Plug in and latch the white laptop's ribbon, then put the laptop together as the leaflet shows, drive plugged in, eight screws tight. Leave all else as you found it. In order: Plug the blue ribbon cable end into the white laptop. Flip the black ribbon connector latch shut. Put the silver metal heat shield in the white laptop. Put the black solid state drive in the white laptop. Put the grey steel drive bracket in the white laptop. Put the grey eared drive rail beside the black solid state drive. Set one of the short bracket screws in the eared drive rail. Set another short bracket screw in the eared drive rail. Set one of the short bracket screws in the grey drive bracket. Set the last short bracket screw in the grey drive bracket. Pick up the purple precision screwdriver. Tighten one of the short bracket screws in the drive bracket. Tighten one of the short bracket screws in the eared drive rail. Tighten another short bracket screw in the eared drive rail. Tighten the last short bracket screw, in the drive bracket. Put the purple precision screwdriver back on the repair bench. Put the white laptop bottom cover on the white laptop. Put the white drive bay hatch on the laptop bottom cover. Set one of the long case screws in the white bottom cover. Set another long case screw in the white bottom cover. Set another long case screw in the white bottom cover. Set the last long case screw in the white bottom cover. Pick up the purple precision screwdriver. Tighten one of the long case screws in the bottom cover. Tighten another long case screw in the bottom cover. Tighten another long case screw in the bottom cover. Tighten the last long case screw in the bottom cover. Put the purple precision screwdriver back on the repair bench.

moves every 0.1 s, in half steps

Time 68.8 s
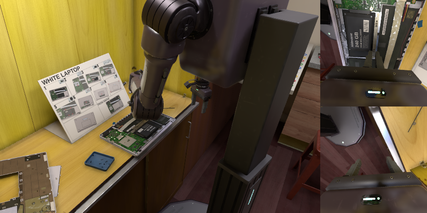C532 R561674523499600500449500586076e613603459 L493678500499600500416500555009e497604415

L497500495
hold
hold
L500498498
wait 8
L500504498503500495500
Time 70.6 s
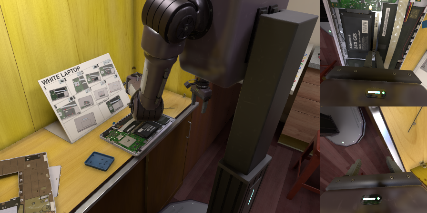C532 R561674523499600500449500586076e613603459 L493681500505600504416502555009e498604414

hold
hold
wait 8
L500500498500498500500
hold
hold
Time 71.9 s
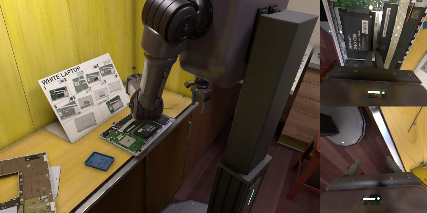C532 R561674523499600500449500586076e613603459 L492681500505600503416502554009e497604414

hold
hold
hold
hold
L501498496
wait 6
L502498498500502500504
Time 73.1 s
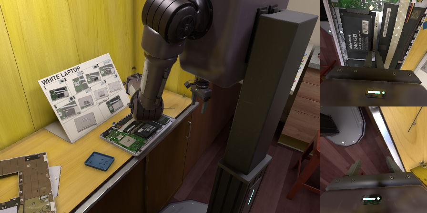C532 R561674523499600500449500586076e613603459 L493681500505600503416502554009e498604414

hold
L499494496
L496486493
L494484489
L496484489
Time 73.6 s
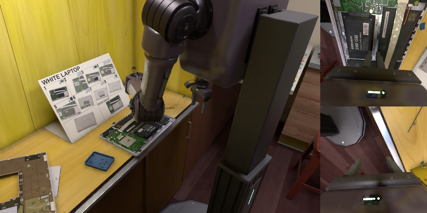C532 R561674523499600500449500586076e613603459 L492679499505600503416502555013e498605413

L496488493
hold
L500498498
hold
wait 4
L493502497504498509500
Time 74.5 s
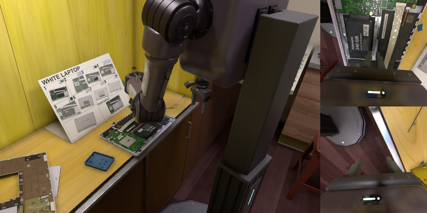C532 R561674523499600500449500586076e613603459 L491677498505600503416502555013e499605412

L487506497508498519500
L483506496511500524500
L480506494512500528500
L482508494509498525500
L489508494506498517500
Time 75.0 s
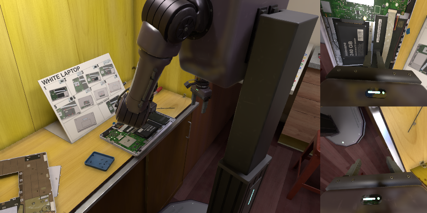C532 R561674523500600500449500586076e613603459 L487680497483598512418479553013e487603405

L495506497504500507500
L500508498
L500506498
hold
hold
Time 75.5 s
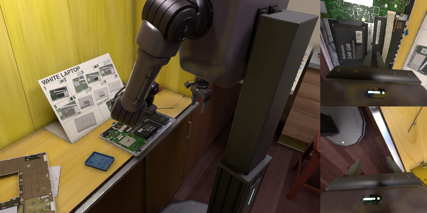C532 R561674523499600500449500586076e613603459 L486681497480597513418476552013e484602405

hold
hold
hold
L500500500500496500500
L500500502500494500500
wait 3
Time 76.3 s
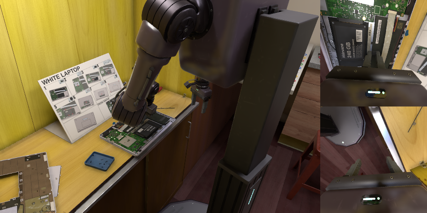C532 R561674523500600500449500586076e612603459 L486681498479597512417476551013e485602406

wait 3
L500498498
L500492498
L500480498
L502468498
L502468498
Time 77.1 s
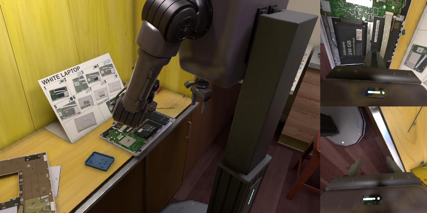C532 R561674523500600500449500586076e613603459 L486676498479597512417476550013e485603405

L500474498
L500484498
hold
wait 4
L502500500
hold
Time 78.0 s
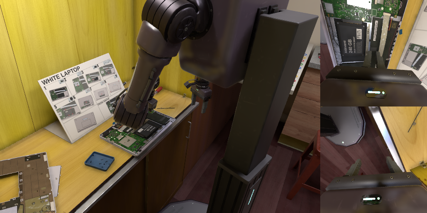C532 R561674523499600500449500586076e613603459 L486674498479597512417476550013e486603404

hold
hold
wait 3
B499497503
B496488510
B491475520
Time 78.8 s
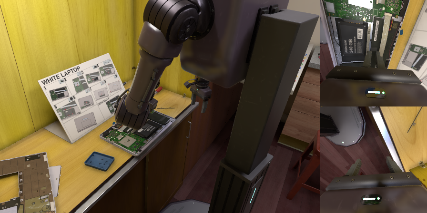C532 R561674523500600500448500586076e614603460 L487674497480597512416476549013e488603404

B487462530
L511496502 B484453537
B482447541
B481445543
B482447542
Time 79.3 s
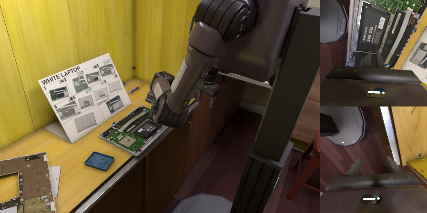C532 R573674536499600500436500576076e632603479 L504674499477597509410476536013e516603406

B485453538
B488462532
B491473523
B494486512
hold
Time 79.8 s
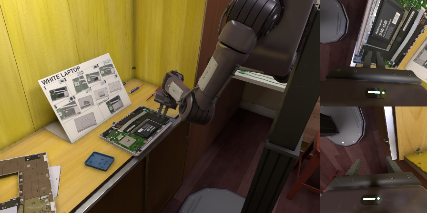C532 R578674544499600499429500570076e643603495 L512674501477597506407476528013e535603410

hold
hold
hold
hold
hold
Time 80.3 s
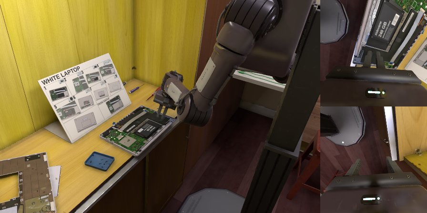C532 R577674543500600500429500571076e643603494 L511674500477597507407476528013e535603410

hold
hold
hold
R490490492500502500460 L497484495
R478484484500504500460 L494470489500500500497
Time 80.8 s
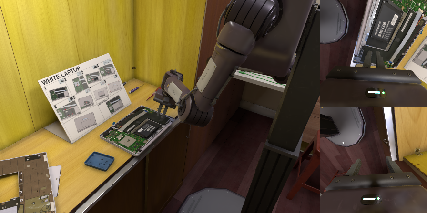C532 R577673543500600500430500571076e642603494 L511673500477597507407476528013e535603409

R455486471500508500460 L475468470500500498500
R434492457500514500500 L452474449499500496500
R418496452502522500460 L436484432499500494500
R412498451500526500460 L429492425496502493500
R410500462500528500470 L426496424496502491500
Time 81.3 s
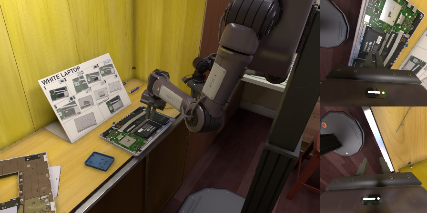C532 R555671531500600500444500583036e636605498 L496667484482598505406482529009e541605403

R405500475500530500500 L429496425496500491500
R403498494500532500500 L428496423496500491500
R401498507500532502500 L428496423496502491500
R403498515500530502500 L428496423498502490500
R404498518500530500500 L429496425498500490500
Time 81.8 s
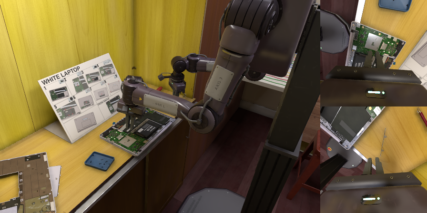C532 R528672532500600500471500596010e616607507 L476666463492600503405492531009e544606406

R406498520500526500500 L431496425496500491500
R410502519500522502500 L429494425496500493500
R426508516500518502500 L434494428496500493500
R445514512500514500500 L439494433497500495500
R471518506 L452494447
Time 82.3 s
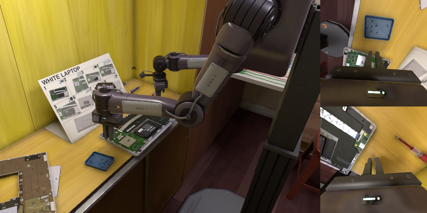C532 R508674537501600500488500599010e594602515 L457666445500600500405499531009e532602410

R492518502500502502500 L465494458500500498500
R504512499 L476494472
R504502501 L484494483
L494496493
L500498498
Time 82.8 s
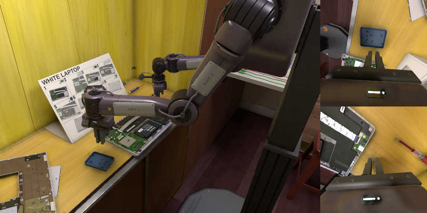C532 R507676537500600500489500599010e593602516 L452665439501600501405500531009e527600408

hold
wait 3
R502498502 L504496501
L505496503
hold
R504498501
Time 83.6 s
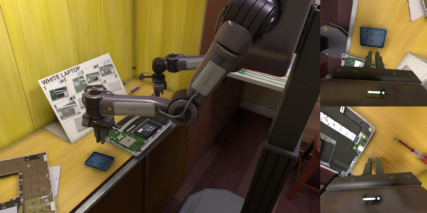C532 R507676537500600500488500599010e592601516 L452665439500600500405500531009e527600408

hold
hold
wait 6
R502512498
R501524494
R499532494500498502500
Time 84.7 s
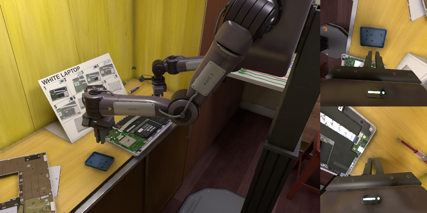C532 R507679536501600500488500599010e592601516 L452665439500600500405500531009e527600408

R499532496
R503526497
R504516499
hold
hold
